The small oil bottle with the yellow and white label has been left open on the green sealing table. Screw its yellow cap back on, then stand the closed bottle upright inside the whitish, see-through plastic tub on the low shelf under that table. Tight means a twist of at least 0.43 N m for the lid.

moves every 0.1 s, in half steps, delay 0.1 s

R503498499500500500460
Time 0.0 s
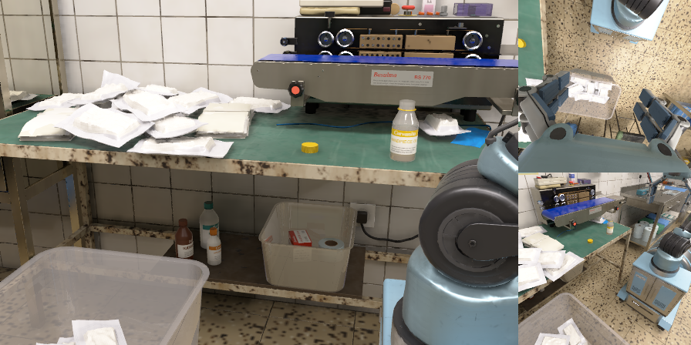C520 R510503440499600500478500402120

R505506513500500500460
R509516533500500500460
R514528557500500500460
R517538578
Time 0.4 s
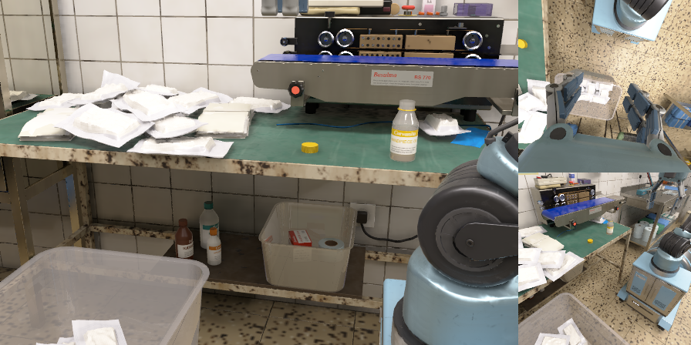C520 R511507447499600500478500402070

R518546590
R521548593501500498500
R520548595501500498500
R520548595
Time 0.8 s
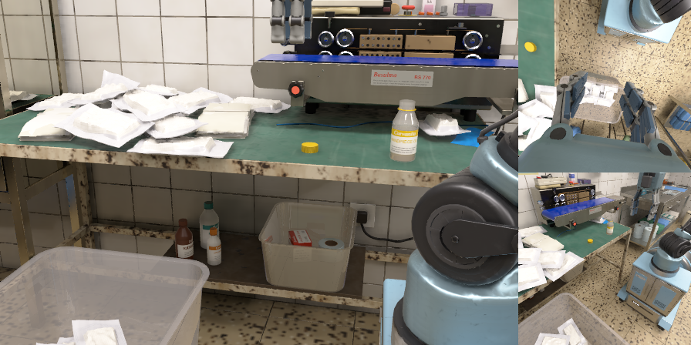C520 R515518467499600499479499402071

R520548595
R520546595
R520546595
R520548595
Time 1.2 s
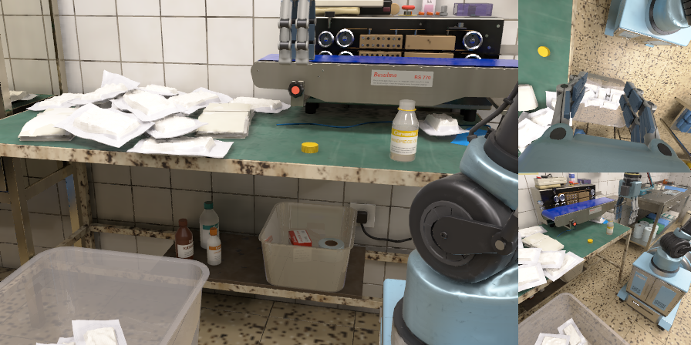C520 R518528487499600499478499402071

R520548595
R518548594
R518548594
R518548596
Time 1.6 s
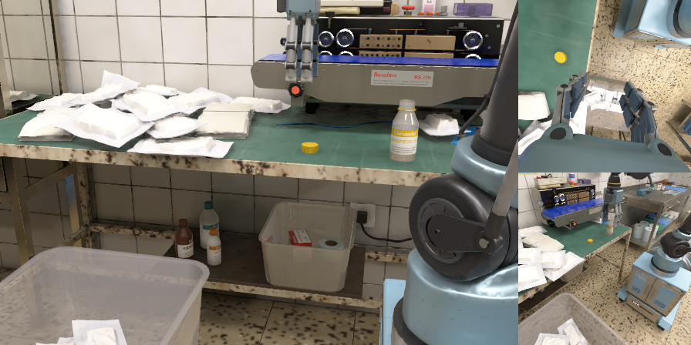C520 R522539507500600500478500402071

R518548596500498500500
R518550594
R519554592
R517558587503500499500
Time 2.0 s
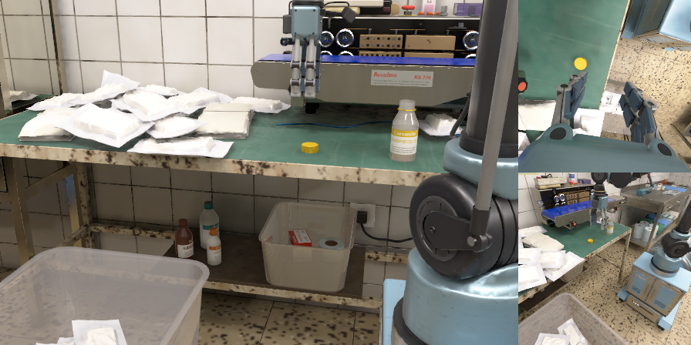C520 R526551528499600499479499402071

R514564579
R513572568
R510568546
R507554523
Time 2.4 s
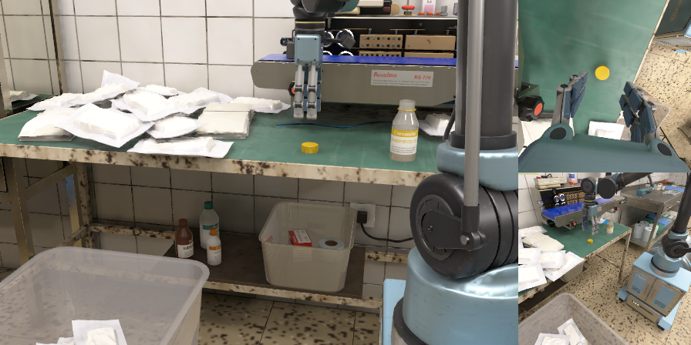C520 R528566542500600500479499402071

R505534509
hold
hold
hold
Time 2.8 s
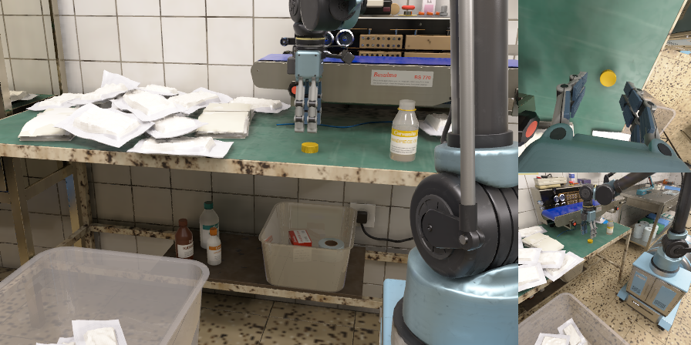C520 R529571544500600500479500402071

R501498498
hold
R503496499
R503496499
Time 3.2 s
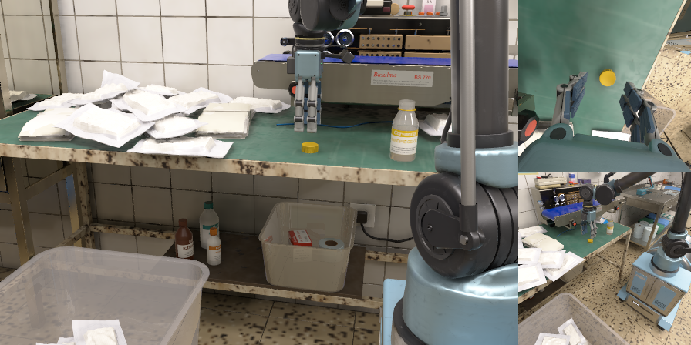C520 R529571543500600500479500402071

hold
hold
R503514497
R506530496
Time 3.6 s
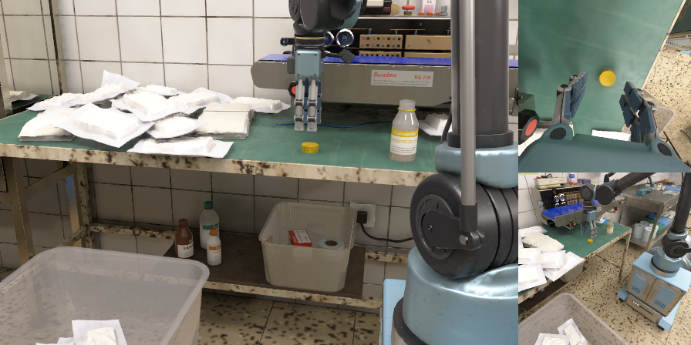C520 R529572543500600500479500402071

R507538494
R508538493
R507534494
R506528496
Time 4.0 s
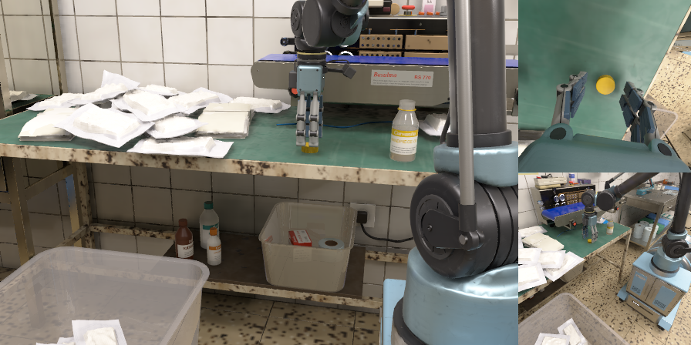C520 R530580542500600500479500402071

R503516497
hold
hold
hold
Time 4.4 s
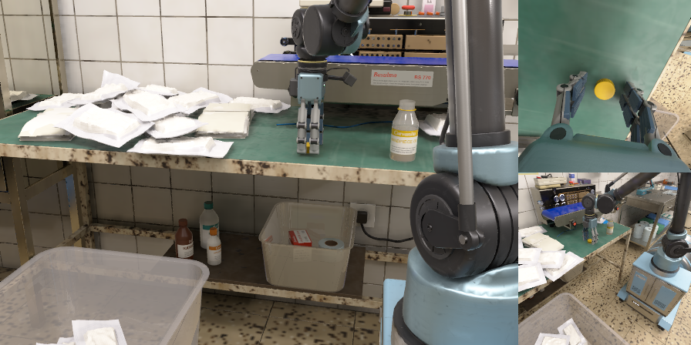C520 R530583542500600500479500402071

hold
hold
R504498502
hold
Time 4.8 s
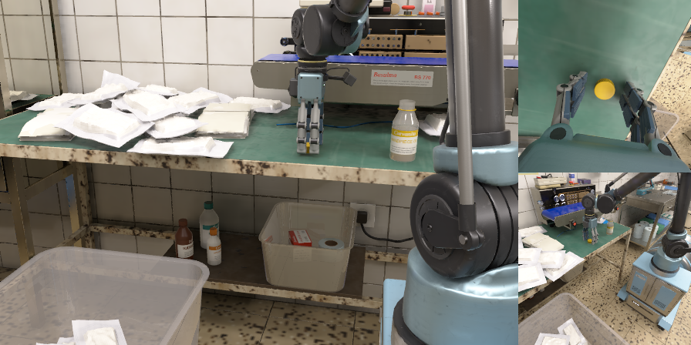C520 R530583542500600500479500402071

hold
hold
R502498501500500500460
R502498501500500500460
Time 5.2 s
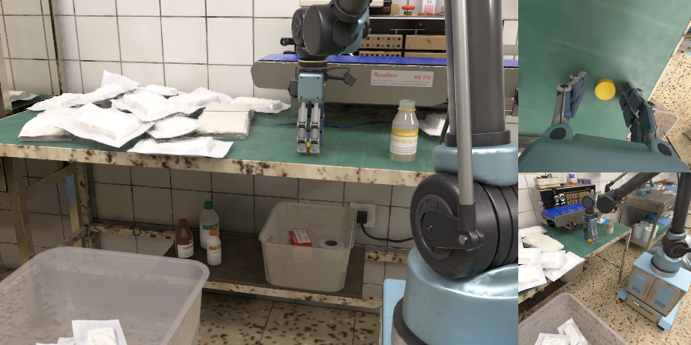C520 R530583542500600500479500402067

R501498498500500500460
R501498498500500500460
R503500499500500500490
R502500501500500500490
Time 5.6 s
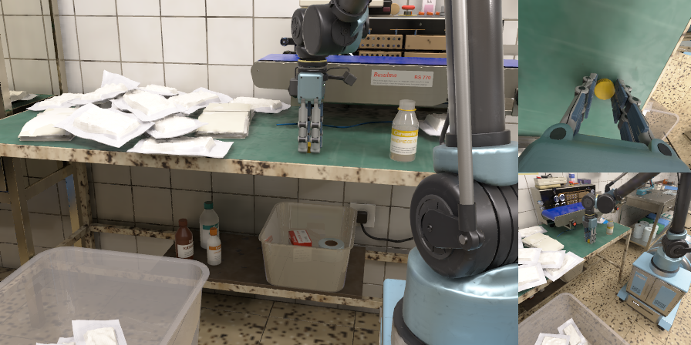C520 R530582542500600500479500402035

R502498501500500500490
hold
hold
hold
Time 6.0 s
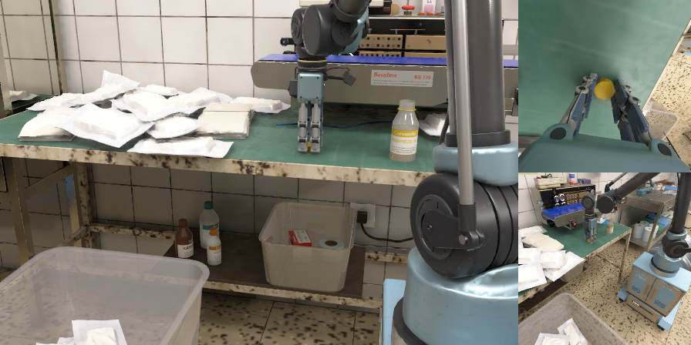C520 R530582542500600500479500402035

hold
R503476499499490502500
R503448499499478502500
R503422499500466500500
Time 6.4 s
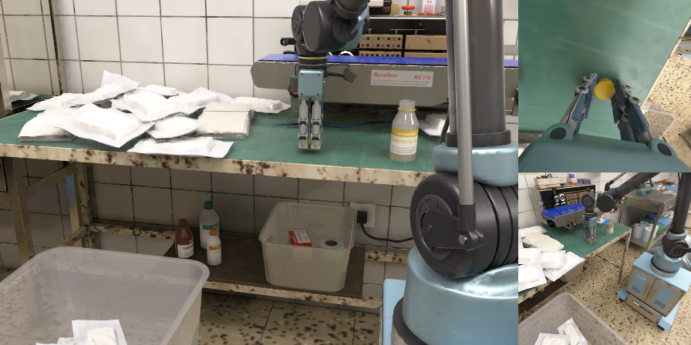C520 R530577542500600500487500401035

R502406501500456500500
R504396502502452501500
R506394501502450501500
R520398494499446502500
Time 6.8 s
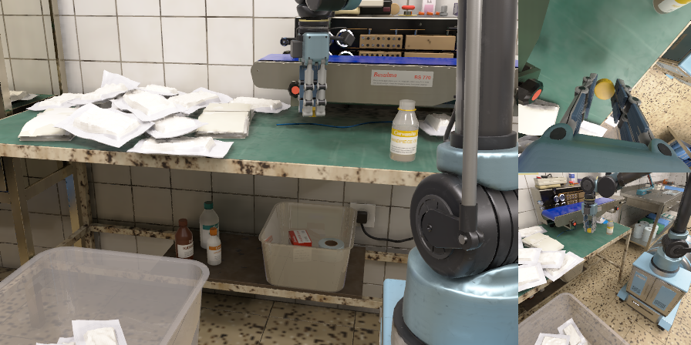C520 R530556542500600500522500402035

R540408490499440502500
R567434483500440500500
R588462476500442500500
R601484472500448500500
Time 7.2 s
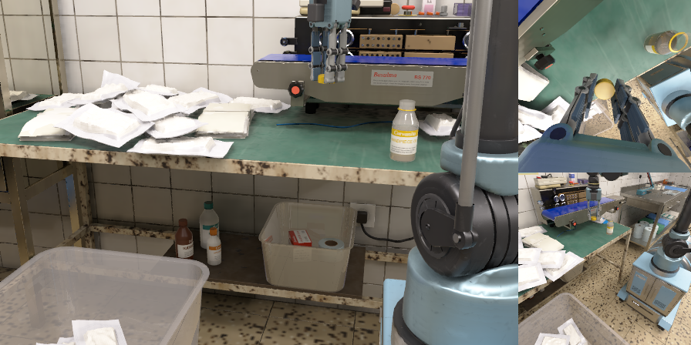C520 R543541538499600500561500421035

R604496471500452500500
R606502471500452500500
R606504471500452500500
R602504470501454498500
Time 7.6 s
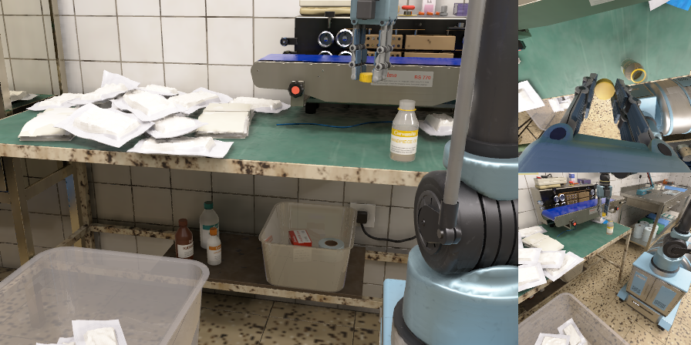C520 R565541532498600500585501448035

R594506473499458497500
R567518483499470497500
R539528492499484497500
R518520495501492498500
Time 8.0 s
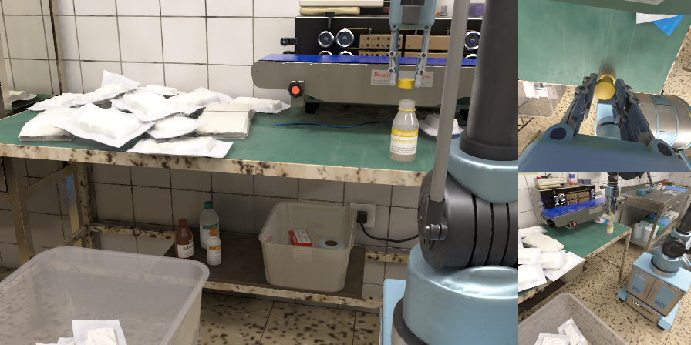C520 R580545528500600500595500468035

R507506499500498500500
hold
hold
hold
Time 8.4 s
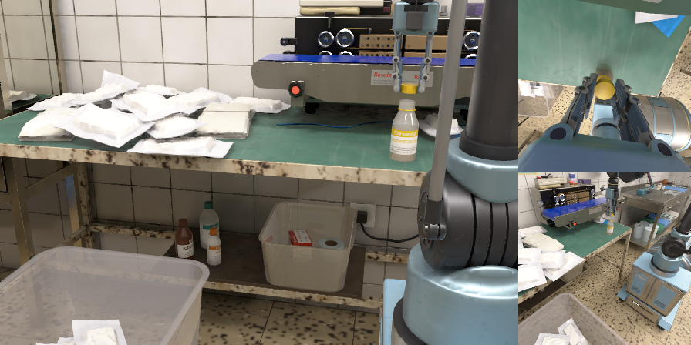C520 R580546528500600500595500469035

R500502496
R499502493
R499504493
R502506496
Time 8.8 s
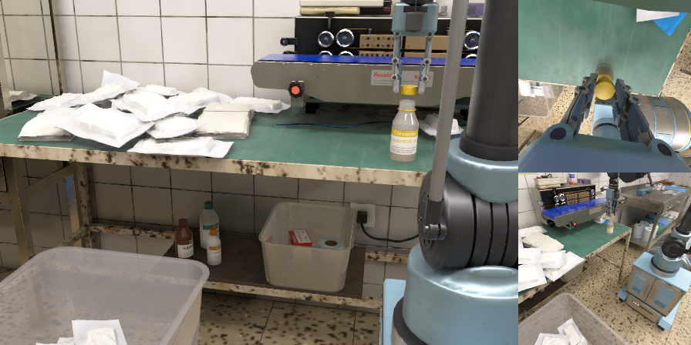C520 R580547527500600500595500469035

R501512498
R503514499
R503514499
R503514499
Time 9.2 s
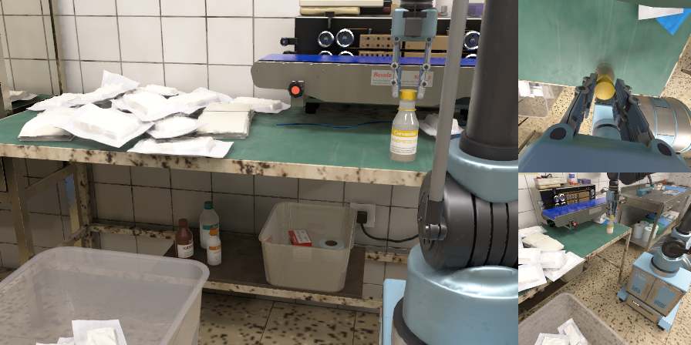C520 R580550526500600500595500469035

R502516501
R502514501
R503508499
R503502499
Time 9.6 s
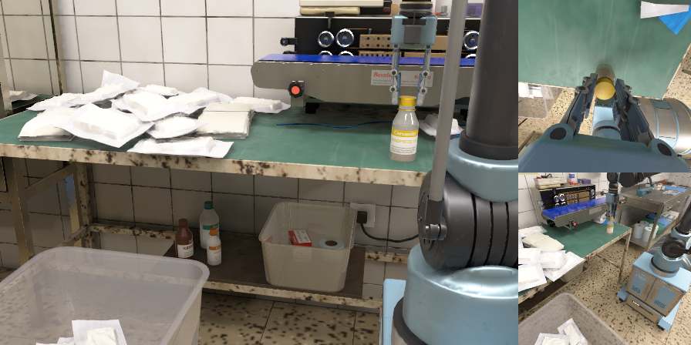C520 R579553526500600500595500469035

hold
hold
R503510499500508500500
R503518499500518500500
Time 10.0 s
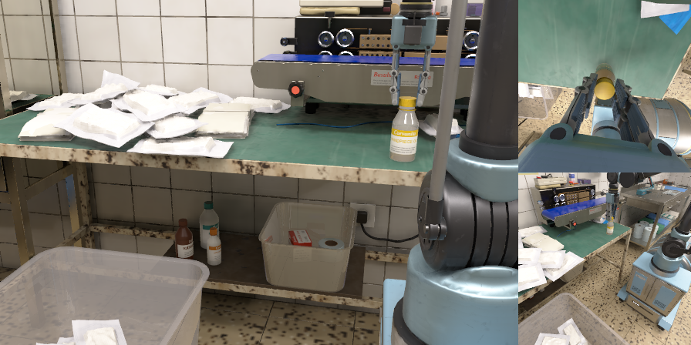C520 R580553526500600500594500467035

R502518501500542500500
R504518502500566500500
R504518502500586500500
R504518502501602498500
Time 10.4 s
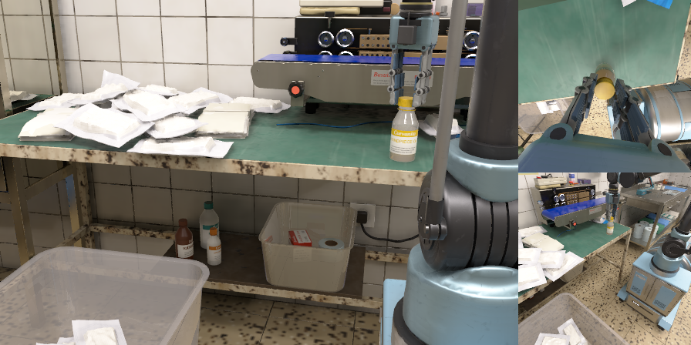C520 R580553526500600500571500430035

R502518501501608498500
R504518502501610498500
R504518502501610498500
R504518502501610498500
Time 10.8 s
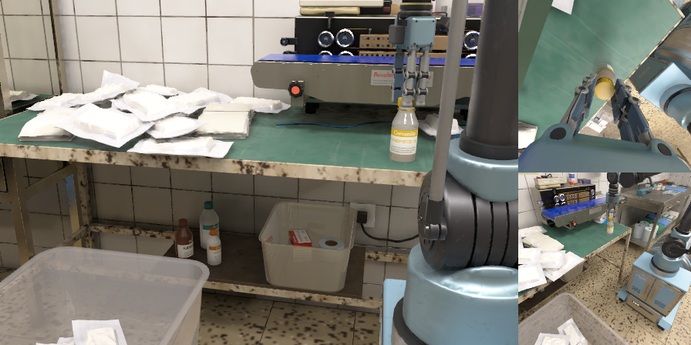C520 R579553526500600499498499400035

R504518502501608498500
R504518502501608498500
R502516501501610498500
R502516501502610496500
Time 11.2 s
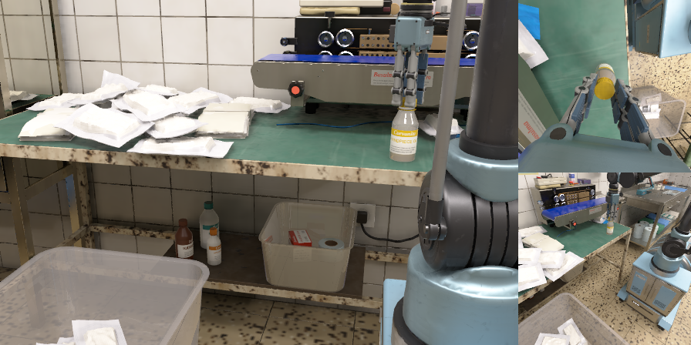C520 R579553526499600499426499432035

R504516502502610496500
R504516502501610498500
R504516502501610498500
R504516502499608497500
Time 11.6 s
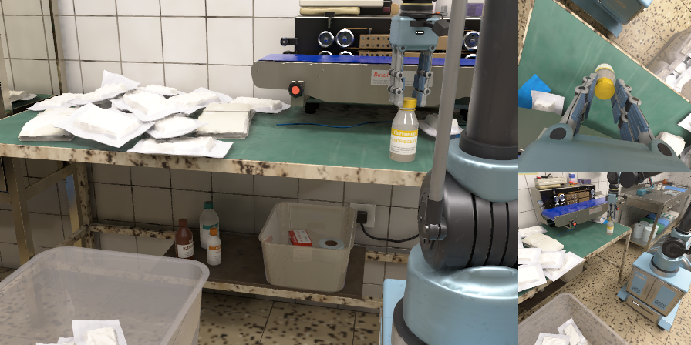C520 R579553526499600500400499507035

R504516502499608497500
R504516502499610497500
R504514502500610496500
R504514502499610497500
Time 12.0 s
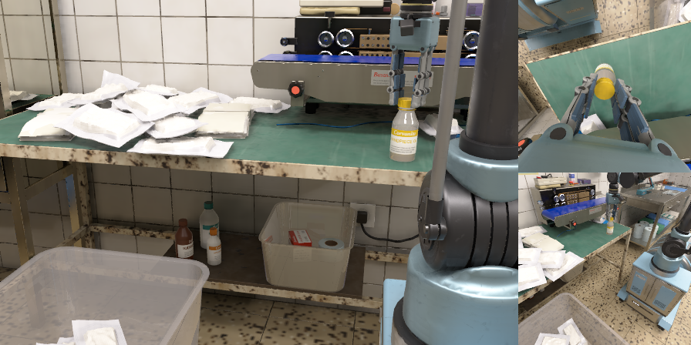C520 R579553526499600500436500577035

R504514502499610497500
R504514502499596497500
R504514500501556498500
R504514500
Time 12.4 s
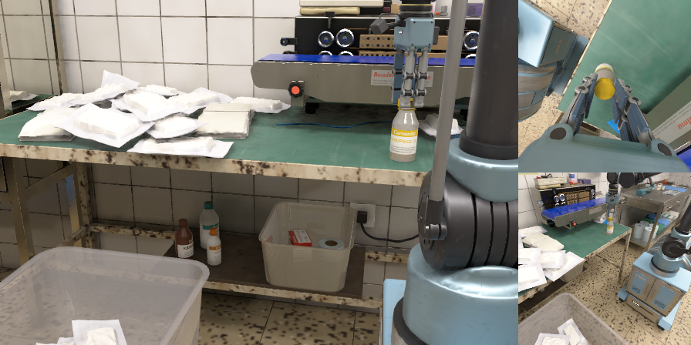C520 R579553526499600500495500600035

hold
hold
R504506500498500499511
R504500500498496499500
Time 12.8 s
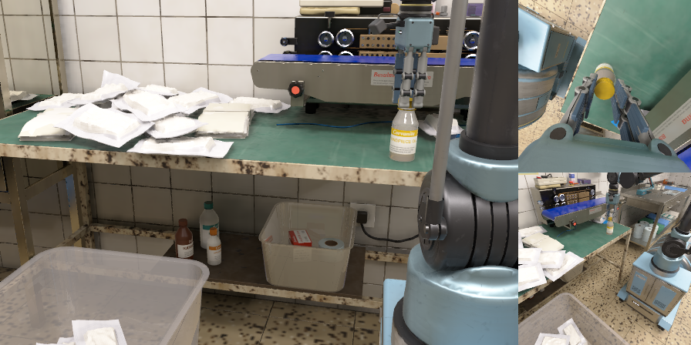C520 R579553526499600500496500600035

R504498500500466500500
R503492499500432500500
R503486499500408500500
R502480501499396502500
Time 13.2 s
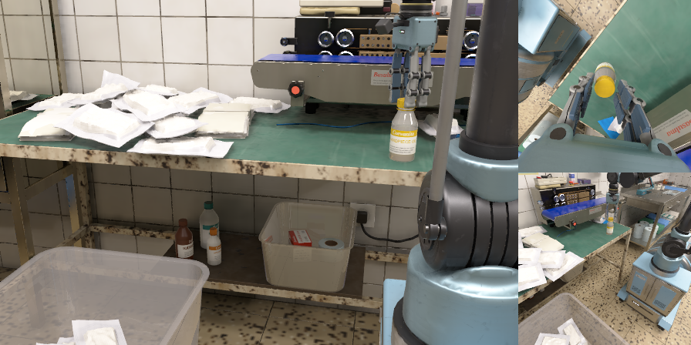C520 R579552526500600500453500588046

R502480501499390502500
R503482499500390500500
R503490499502390501500
R503496499501390503500
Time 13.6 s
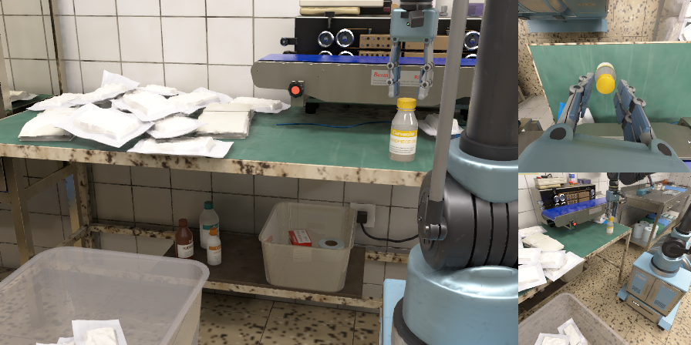C520 R579549526500600500403500526046

R503500499499390502500
R502500501500390500500
R502500501500390500500
R503498499499390502500
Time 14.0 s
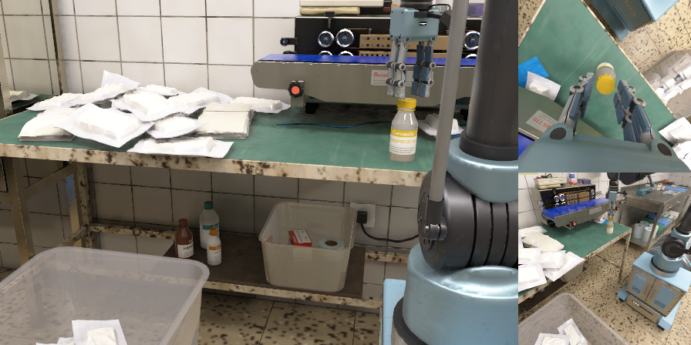C520 R579549526500600500416500446046

R503498499499390502500
R502498501501390503500
R502500501502390501500
R504500500500390500500
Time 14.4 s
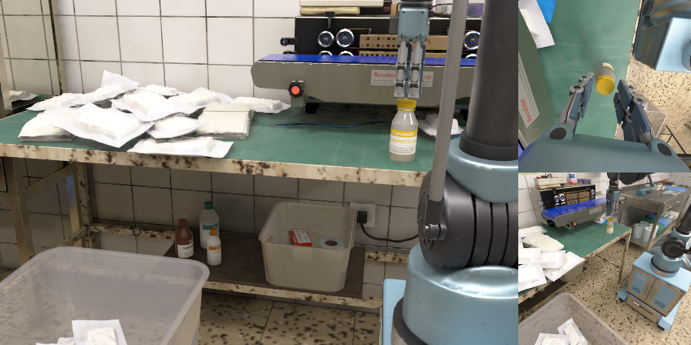C520 R579549526500600500483500401046

R503498499500390500500
R503498499499390502500
R503500499499390502500
R502500501501396503500
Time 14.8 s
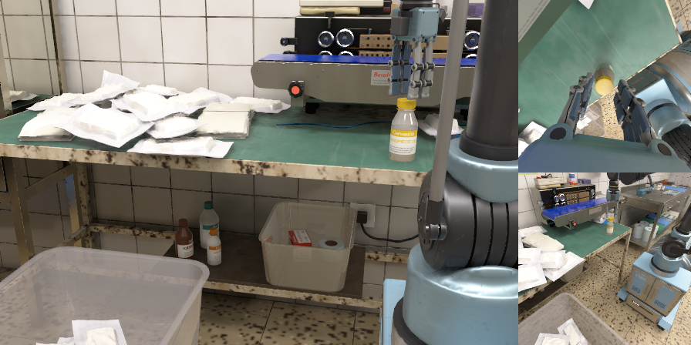C520 R580549526500600500561500421046

R502498501502436501500
R503498499500478500500
hold
hold
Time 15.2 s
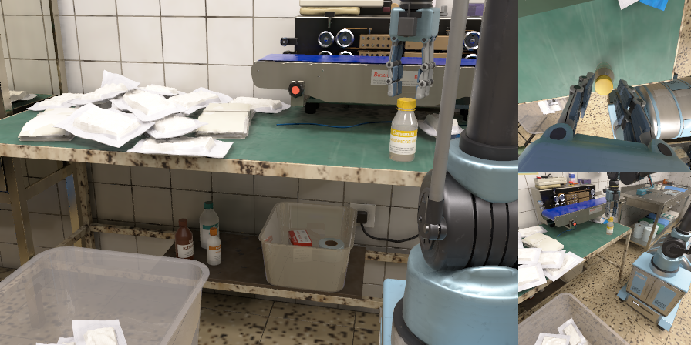C520 R579549526500600500581500442046

R503498499500466500474
R503500499500436500500
R502510501499452502500
R502518501
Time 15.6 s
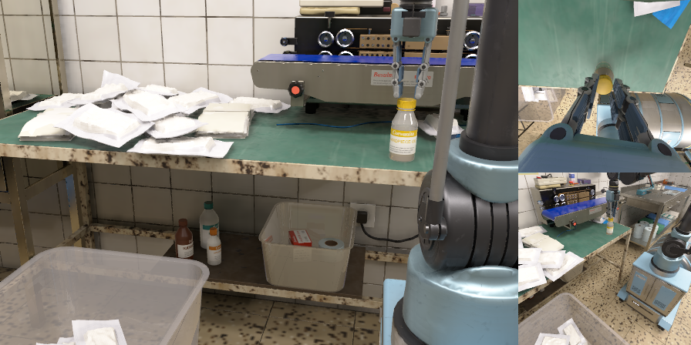C520 R579550526500600500595500469020

R503512499500498500500
R503510499
R503510499500500500500
hold
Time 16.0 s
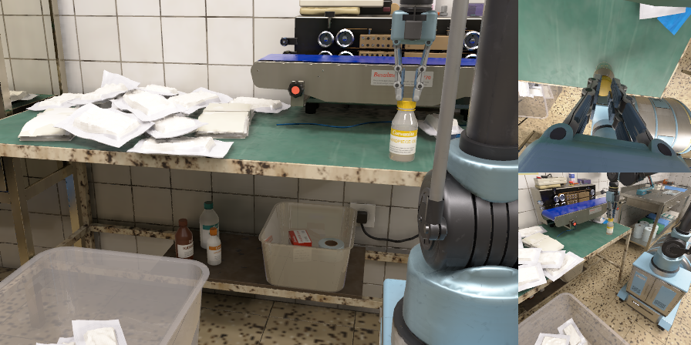C520 R579550526500600500595500470020

R503510499500508500500
R503514499500544500500
R503520499498582499500
R502524501498604499500
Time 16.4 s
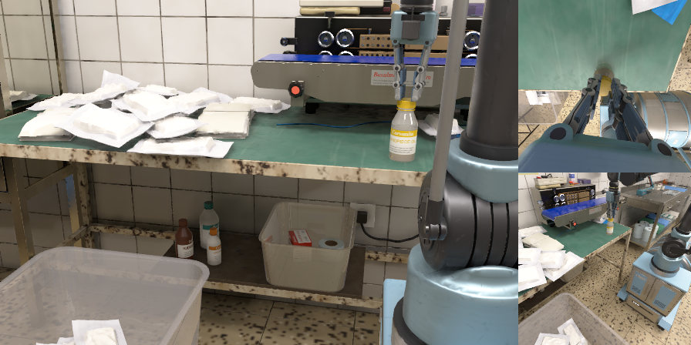C520 R579550526500600500582500443020

R502532501499612497500
R503546499499614497500
R503562499499614497500
R502500501500490500500
